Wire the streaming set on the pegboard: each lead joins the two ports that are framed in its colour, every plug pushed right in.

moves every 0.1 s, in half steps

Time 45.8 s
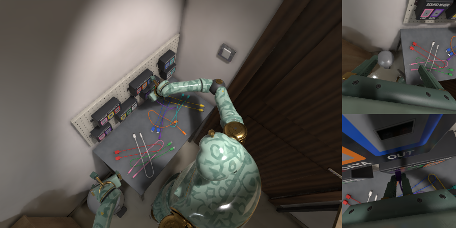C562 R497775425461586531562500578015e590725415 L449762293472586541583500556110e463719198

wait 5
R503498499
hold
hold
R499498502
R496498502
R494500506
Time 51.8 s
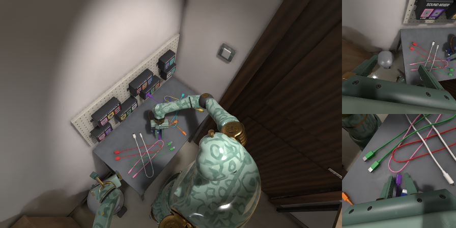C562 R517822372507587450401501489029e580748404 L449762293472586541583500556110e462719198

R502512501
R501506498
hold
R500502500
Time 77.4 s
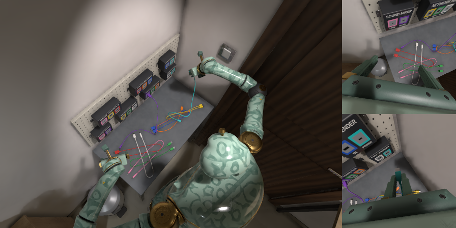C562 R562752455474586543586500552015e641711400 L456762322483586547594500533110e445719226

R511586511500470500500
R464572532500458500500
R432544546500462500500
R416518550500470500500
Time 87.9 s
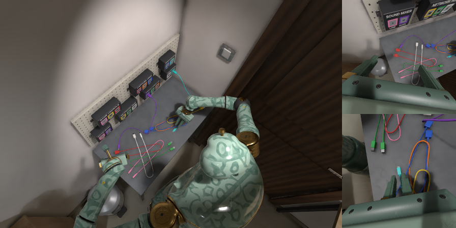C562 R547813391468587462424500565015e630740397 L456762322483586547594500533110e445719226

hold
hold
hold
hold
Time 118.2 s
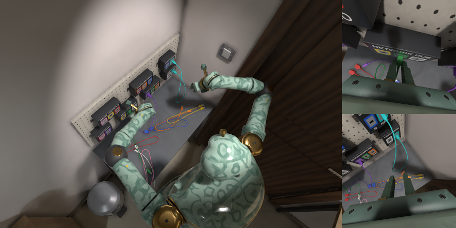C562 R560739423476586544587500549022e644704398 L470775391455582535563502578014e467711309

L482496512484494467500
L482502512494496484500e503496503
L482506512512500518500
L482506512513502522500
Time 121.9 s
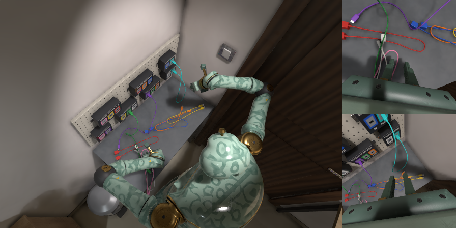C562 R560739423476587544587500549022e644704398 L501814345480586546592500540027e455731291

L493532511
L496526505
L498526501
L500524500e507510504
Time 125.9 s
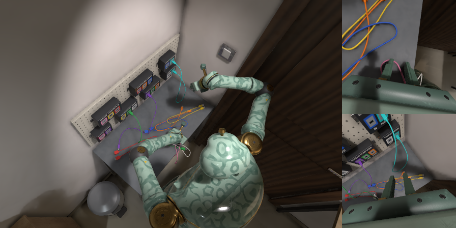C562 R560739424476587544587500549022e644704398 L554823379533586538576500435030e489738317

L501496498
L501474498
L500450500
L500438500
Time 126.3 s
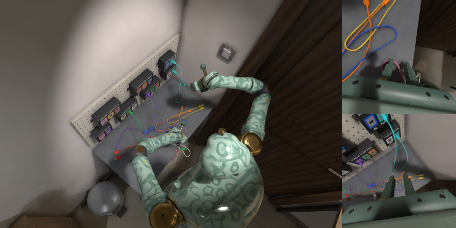C562 R560739424476587544587500549022e644704398 L554817379533586538576500435030e487735317

L501440498
L501460498
hold
L500498500
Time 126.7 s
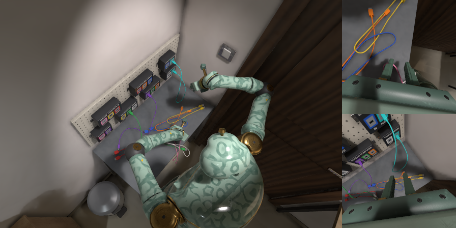C562 R560739424476587544587500549022e644704398 L554809379533586538576500435030e485729318

hold
hold
hold
hold
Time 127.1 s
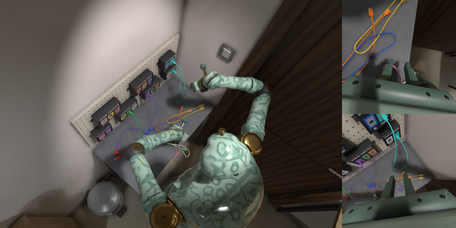C562 R560739424476587544587500549022e644704398 L554809379533586538576500435030e485729318

hold
hold
hold
hold
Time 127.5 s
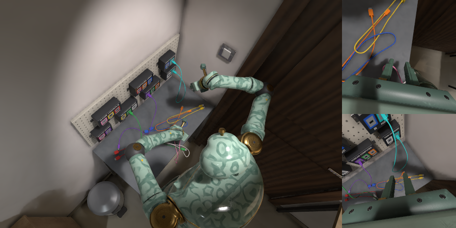C562 R560739424476587544587500549022e644704398 L554809379533586538576500435030e485729318

hold
hold
hold
hold
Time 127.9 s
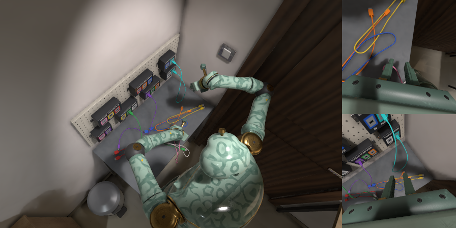C562 R560739424476587544587500549022e644704398 L554809379533586538576500435030e485729318

hold
hold
hold
L501526488499476502500
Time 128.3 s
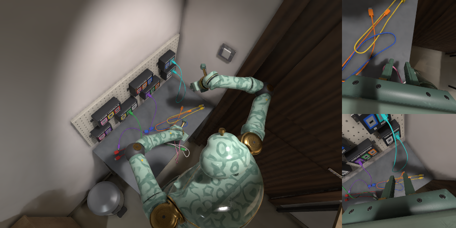C562 R560739424476587544587500549022e644704398 L554809379533586538576500435030e485729318

L502548476499454502500
L504544478500446500500
L499530487500448500500
L500528494502468501500
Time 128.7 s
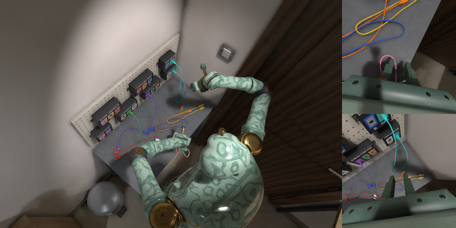C562 R560739423476587544587500549022e644704398 L554818375517587547594500467030e488741315

L501528498502488501500
L501524498500498500500
L501518498
L501512498
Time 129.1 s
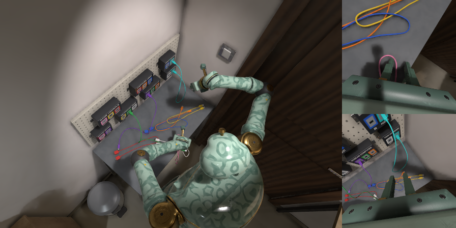C562 R560739424476587544587500549022e644704398 L554823374514587548596500472030e490745314

L501508498
L501506498500500500497
hold
L501506498498500499472
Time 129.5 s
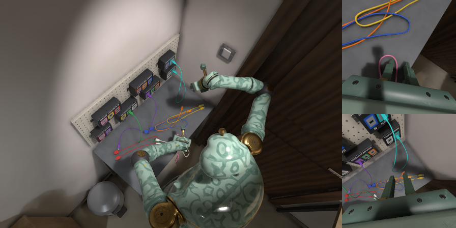C562 R560739423476587544587500549022e644704398 L554823374514586549596501472027e490746314

hold
hold
hold
hold
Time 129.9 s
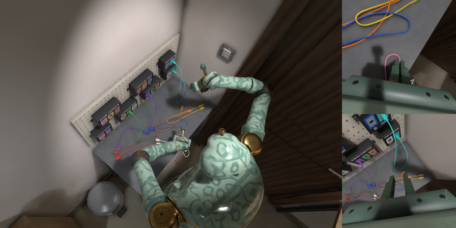C562 R560739423476587544587500549022e644704398 L554823374514586549596501472003e490745314

hold
hold
L500502500
L493480496498504499500e486478505
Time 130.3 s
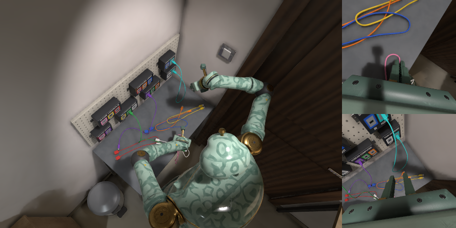C562 R560739423476587544587500549022e644704398 L554823374514586548596501472003e490745314

L485452494498506499500e469460506
L480432490500506500500e460450504
L481426486500508500500e458444501
L481424486500508500500e461442500
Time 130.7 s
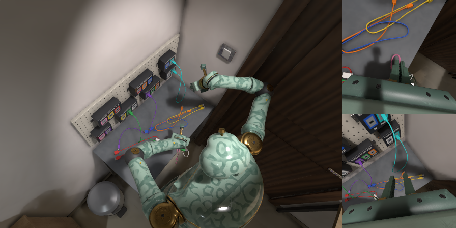C562 R560739424476587544587500549022e644704398 L550810372516586548594500467003e482735315

L483422487500508500500e463440498
L483424487498508499500
L483424487498510499500
L482422489500508500500
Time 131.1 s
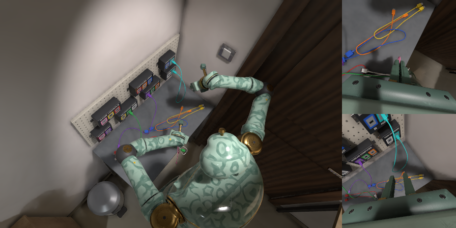C562 R560739424476587544587500549022e644704398 L547794370520587546592500461003e475722314

L482420491500508500500
L484422491500508500500
L484420491500506500500
L483422493500506500500
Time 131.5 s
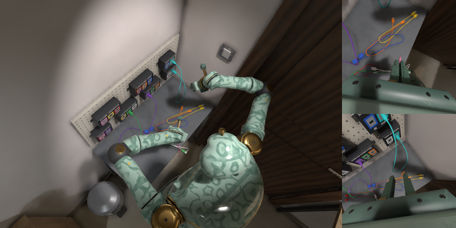C562 R560739424476587544587500549022e644704398 L543776368522586545590500457003e469709311

L481422493500506500500
L481424493500506500500
L481422493499508502500
L481422495499508502500
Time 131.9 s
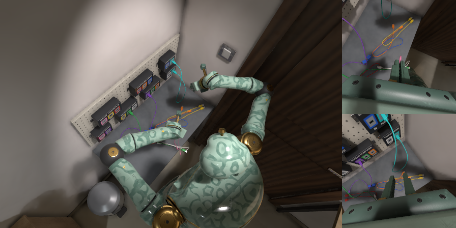C562 R560739424476587544587500549022e644704398 L539759366524586544588500452003e465697305

L481424495500506500500
L481424495498504499500
L481424495498506499500
L481428495500506500500
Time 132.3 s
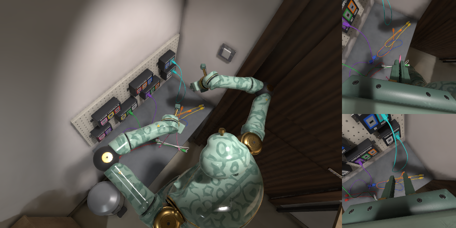C562 R560739424476587544587500549022e644704398 L534742365526587542585500448003e462687299

L483432493500506500500
L485440494500504500500
L488454497
L492474498
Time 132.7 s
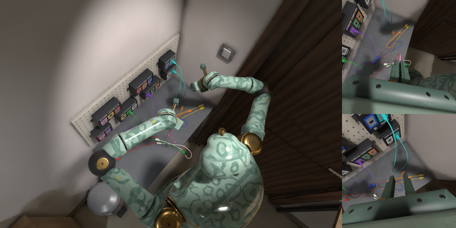C562 R560739423476587544587500549022e644704398 L531729364527587542584500446003e461682294

L498492499
hold
hold
hold
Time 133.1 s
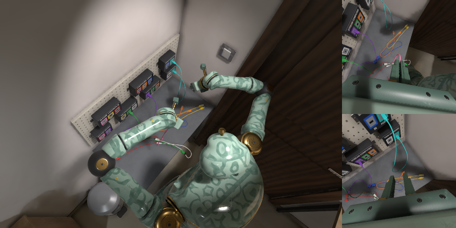C562 R560739424476587544587500549022e644704398 L531728364527587542584500446003e461681294

hold
hold
L499500498
hold
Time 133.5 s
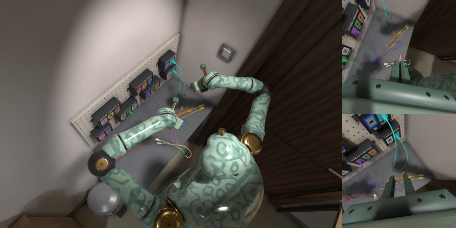C562 R560739424476587544587500549022e644704398 L531728364527587542584500446003e460681294

L501500498
hold
hold
hold
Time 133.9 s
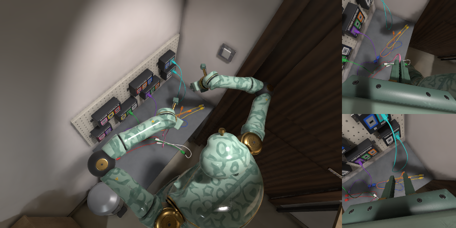C562 R560739424476587544587500549022e644704398 L531728364527587542584500446003e460681294

hold
hold
hold
hold
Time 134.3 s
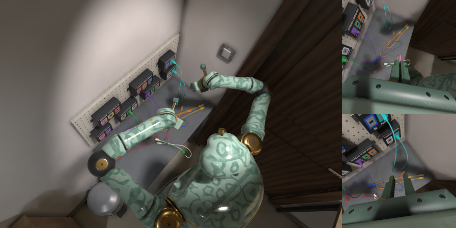C562 R560739424476587544587500549022e644704398 L531728364527587542584500446003e460681294

hold
hold
hold
hold
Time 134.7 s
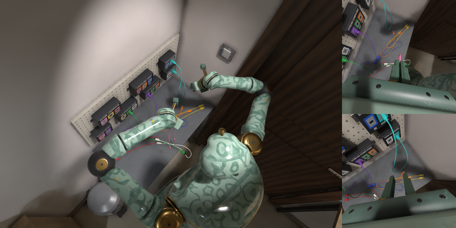C562 R560739424476587544587500549022e644704398 L531728364527587542584500446003e460681294

hold
hold
hold
hold
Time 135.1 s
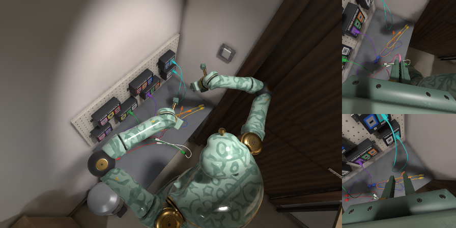C562 R560739424476587544587500549022e644704398 L531728364527587542584500446003e460681294

hold
hold
hold
hold
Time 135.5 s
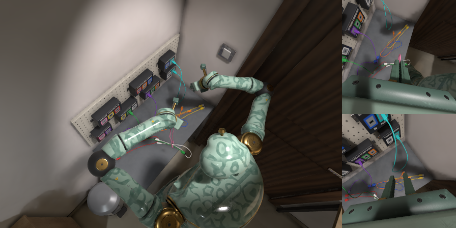C562 R560739424476587544587500549022e644704398 L531728364527587542584500446003e460681294

hold
hold
hold
hold
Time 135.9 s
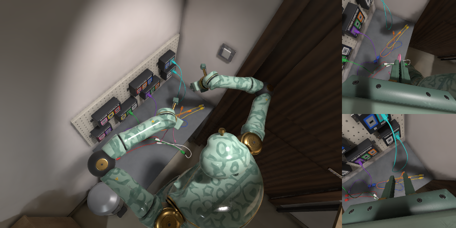C562 R560739424476587544587500549022e644704398 L531728364527587542584500446003e460681294

hold
hold
hold
hold
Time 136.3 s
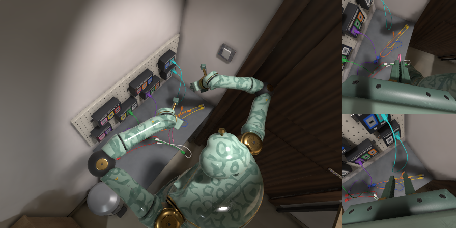C562 R560739424476587544587500549022e644704398 L531728364527587542584500446003e460681294

hold
hold
hold
hold
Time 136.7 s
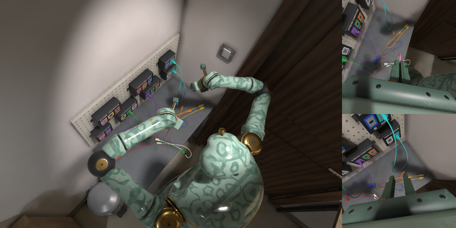C562 R560739424476587544587500549022e644704398 L531728364527587542584500446003e460681294

hold
hold
hold
hold
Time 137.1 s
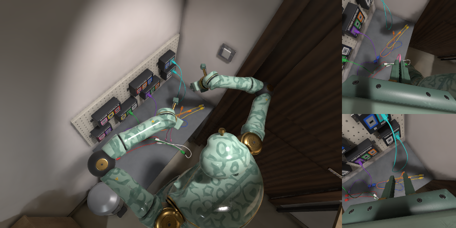C562 R560739424476587544587500549022e644704398 L531728364527587542584500446003e460681294

hold
hold
hold
hold
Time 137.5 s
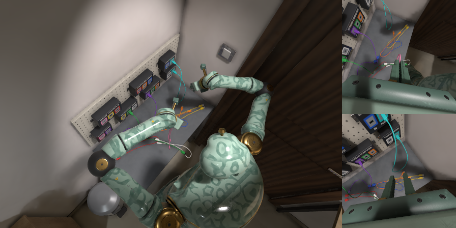C562 R560739424476587544587500549022e644704398 L531728364527587542584500446003e460681294

hold
hold
hold
hold
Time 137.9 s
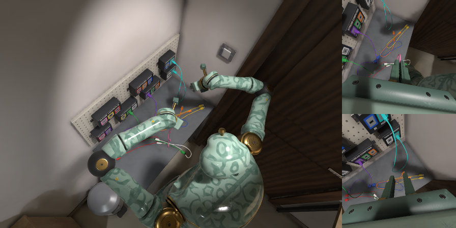C562 R560739424476587544587500549022e644704398 L531728364527587542584500446003e460681294

hold
hold
hold
hold
